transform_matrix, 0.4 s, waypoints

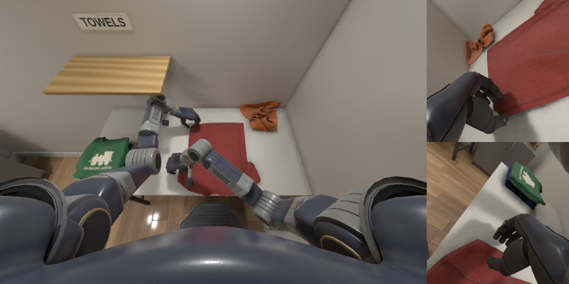R 312 160 45, 0 0 -100, 7 100 0, 34, tips 15 22 124, 21 72 125, 4 71 125, -13 72 122, -28 73 110. L 586 121 36, 2 -10 -99, -14 98 -11, 30, tips 15 -24 124, 21 -69 125, 4 -69 125, -13 -70 122, -28 -72 109. Base. Head 0 60. Camera 100 1 695, 50 0 -87, 0 -100 0
right matrix: -0.998 0.065 0.001 0.312 0.065 0.998 -0.003 0.160 -0.001 -0.003 -1.000 0.045; gripper: 0.034; thumb: 0.015 0.022 0.124; index: 0.021 0.072 0.125; middle: 0.004 0.071 0.125; ring: -0.013 0.072 0.122; little: -0.028 0.073 0.110
left matrix: -0.990 -0.140 0.019 0.586 -0.141 0.984 -0.104 0.121 -0.004 -0.106 -0.994 0.036; gripper: 0.030; thumb: 0.015 -0.024 0.124; index: 0.021 -0.069 0.125; middle: 0.004 -0.069 0.125; ring: -0.013 -0.070 0.122; little: -0.028 -0.072 0.109
base: 0.000 0.000 0.000
head: -0.001 1.046

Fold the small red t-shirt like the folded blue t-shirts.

right matrix: -0.998 0.068 -0.001 0.313 0.068 0.998 -0.001 0.160 0.001 -0.001 -1.000 0.018; little: -0.028 0.074 0.110
left matrix: -0.990 -0.142 0.014 0.588 -0.142 0.987 -0.073 0.122 -0.004 -0.074 -0.997 0.017; gripper: 0.029; index: 0.021 -0.068 0.125
head: -0.003 1.044
